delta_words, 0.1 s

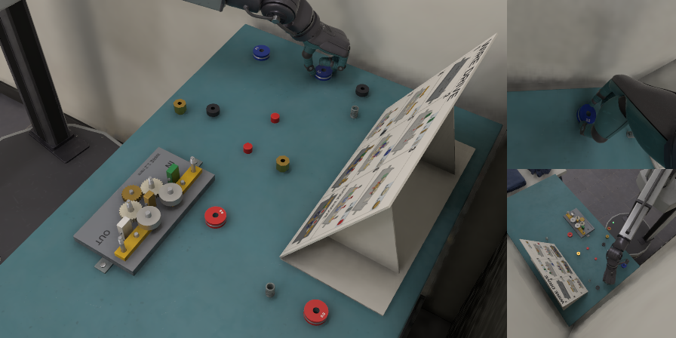R 162 872 997, 0 100 0, 97 0 22, 16, tips 15 20 122, 16 67 123, 6 35 84, -8 31 76, -18 32 68. Base. Camera 890, 1 77 63, 100 -1 0

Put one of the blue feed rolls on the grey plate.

R right 0 close 16t501519495i502483496m500498496r500499496l502500496 B500500500
